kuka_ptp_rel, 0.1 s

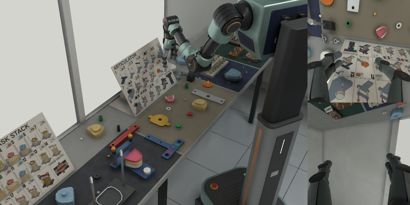R joints -30 9 138 0 -32 -89, 476 -247 1133, 97 4 -25, -7 99 -12, 126, tips 0 -75 146, 12 74 147, -12 74 147. L joints 23 4 88 3 -111 -55, 533 263 987, 1 1 -100, -58 81 0, 79, tips 0 49 146, 12 -48 147, -12 -48 147. Torso joints 867. Base. Camera -1073 1096 2019, 73 -34 -59, -42 -91 0

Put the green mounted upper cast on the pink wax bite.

R: PTP_REL {A1 0.06, A2 0.15, A3 -0.07, A4 -0.05, A5 -0.01, A6 0.21}
L: PTP_REL {A1 0.06, A2 -0.06, A3 -0.10, A4 -0.08, A5 0.02, A6 -0.01}
L: GRIP(80.1)
SET_base({forward 17.3, left -18.1, turn_left 0.00})
